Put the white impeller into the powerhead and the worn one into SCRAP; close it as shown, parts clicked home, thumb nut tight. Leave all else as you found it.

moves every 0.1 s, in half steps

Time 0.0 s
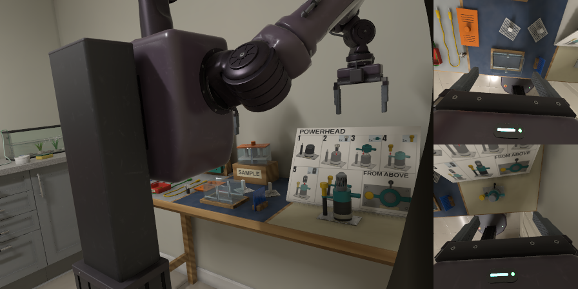C508 R601520463500600500578500438110e574445392 L503536551500600500578500438110e437454517

R499498498 L499498498500500500460
L503504491500502500460
L511516481500508500460
R496500498 L527530465500514500500
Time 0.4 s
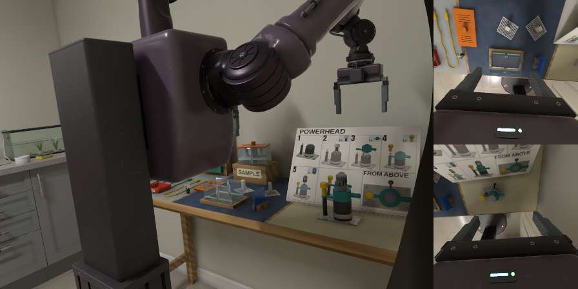C508 R601520463500600500578500438110e574445393 L505539548500600500576500435090e438455517

L544542450500520500460
L551550440500526500460
L555552438502526499466
L551550440500524500500e552518495
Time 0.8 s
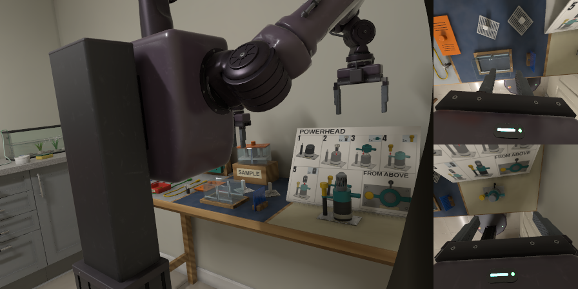C508 R601520463500600500578500438110e574445393 L517550536500600500562500422035e446459517

L546544446499522498500e552516492
L535534458499518498500
L520522472499512498500
L510510486502506499500
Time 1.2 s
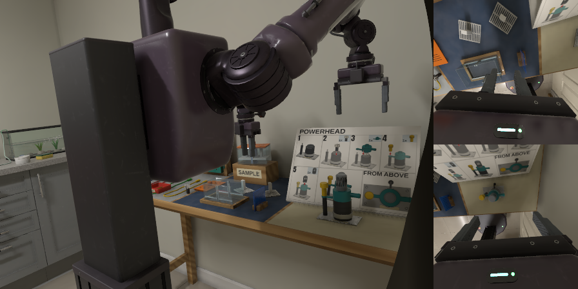C508 R601520463500600500578500438110e574445392 L524557528500600500553500415034e453462516

hold
hold
hold
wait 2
L494498499
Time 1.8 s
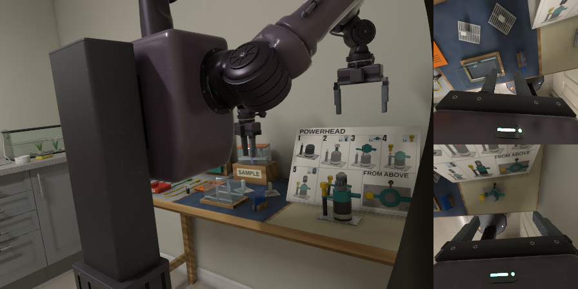C508 R601520463500600500578500438110e574445392 L525557528500600501552500415034e454462516

hold
hold
hold
B500501497
B500505491
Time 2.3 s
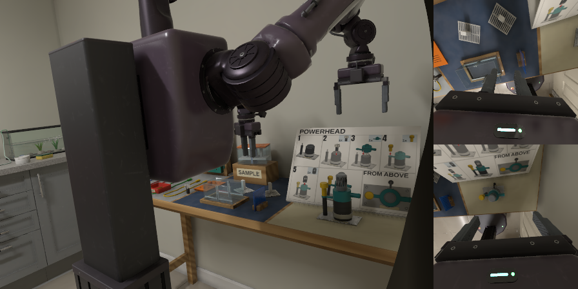C508 R601520462500600500578500437110e574445392 L525557528500600501552500414034e454462516

B501510481
B501514471
B502519462
B502523454
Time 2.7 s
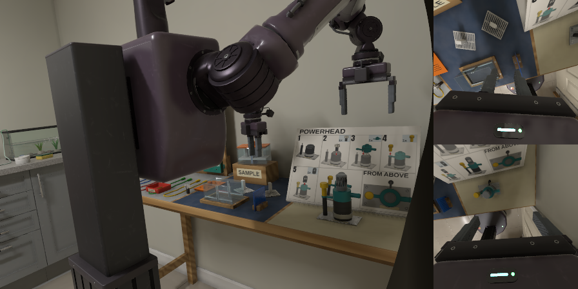C508 R601520455500600500573500431110e569445387 L530557526500600501545501411034e459462521

B503527447
B504530440
B504533434
B504535429
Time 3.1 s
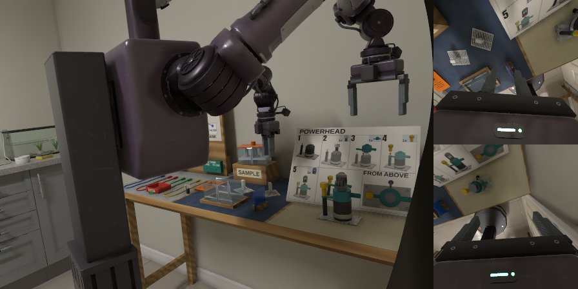C508 R599520436500600500557500418110e555445378 L544557520500600501525500403034e471462529

B505537425
B505538422
B505539420
B505539420
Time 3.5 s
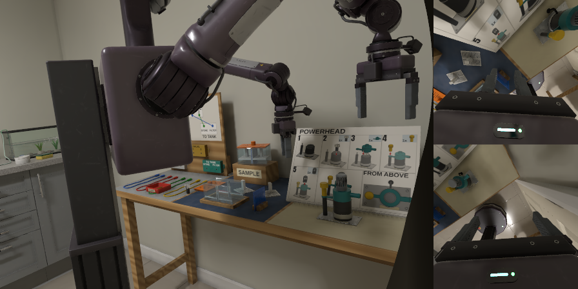C508 R593520417500600500538500408110e535445369 L557557511500600500505500400034e489462535

B506539421
B505538423
B505537426
B504535430
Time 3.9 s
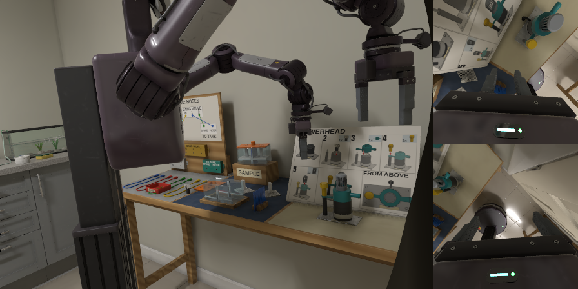C508 R580520397500600500513500401110e514445365 L570557497500600500478500402034e509462538

B504532435
B503529441
B503526448
B502522456
